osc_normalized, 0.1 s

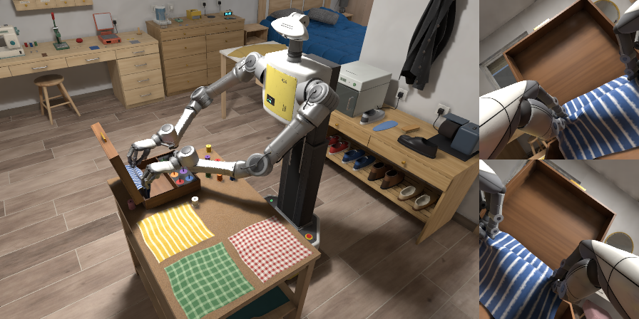R 786 -266 100, 59 7 -81, 81 2 59, 0, tips 18 46 133, 26 57 137, 7 56 135, -11 52 131. L 785 -92 100, 59 -6 -81, -81 -1 -59, 0, tips 19 -52 132, 28 -61 137, 6 -59 134, -11 -53 131. Base. Camera 1045 1047 1054, -45 -67 -59, -84 54 2

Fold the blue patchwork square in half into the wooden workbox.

[-0.034, -0.003, -0.026, 0.002, 0.034, -0.006, 1.00, 0.000, 0.000, 0.000, 0.000, 0.000, 0.000, 0.000, 0.000, 0.000, 0.000, 0.000, 0.000, -0.036, 0.000, -0.025, 0.001, 0.033, 0.000, 1.00, 0.000, 0.000, 0.000, 0.000, 0.000, 0.000, 0.000, 0.000, 0.000, 0.000, 0.000, 0.000, 0.000, 0.000, 0.000]
